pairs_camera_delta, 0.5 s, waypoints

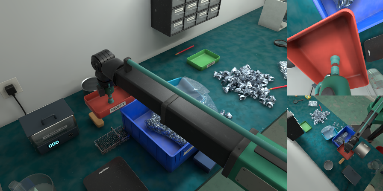R -131 24 910, 4 74 68, 46 59 -67, 0. Camera 798, -4 -73 -68

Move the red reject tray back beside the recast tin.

position x=+65 y=-105 z=+138 rotation rx=+0.2 ry=+0.1 rz=-0.1
